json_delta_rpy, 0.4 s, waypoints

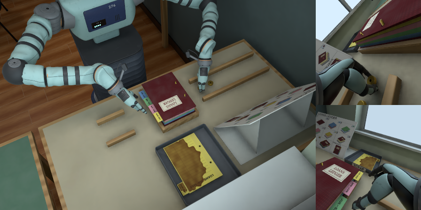R 533 -39 906, -1 50 -87, 100 0 0, 51, tips 13 -4 105, 12 82 106, 5 37 62. L 509 275 793, 0 0 -100, -87 50 1, 12, tips 13 -21 105, 13 -55 105, 5 -37 62. Base. Camera 1136 -219 1809, -52 22 -83, 46 89 -5

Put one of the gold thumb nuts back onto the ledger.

{"right": {"position": {"x": -0.1, "y": 0.0, "z": 0.1}, "thumb": {"thumb_x": 0.1, "thumb_y": -0.1, "thumb_z": 0.0}, "index": {"index_x": 0.3, "index_y": -0.7, "index_z": 0.2}, "middle": {"middle_x": 0.0, "middle_y": -0.5, "middle_z": -0.2}}, "left": {"position": {"x": 0.3, "y": 0.0, "z": 7.8}, "rotation": {"roll": -0.7, "pitch": -0.3, "yaw": 0.0}, "grip": 0.00, "thumb": {"thumb_x": 1.1, "thumb_y": -14.7, "thumb_z": -3.2}, "index": {"index_x": 1.8, "index_y": 13.5, "index_z": -3.8}, "middle": {"middle_x": 0.0, "middle_y": 0.0, "middle_z": -4.2}}, "base": {"forward": 0.4, "left": 0.3, "turn_left": 0.0}}
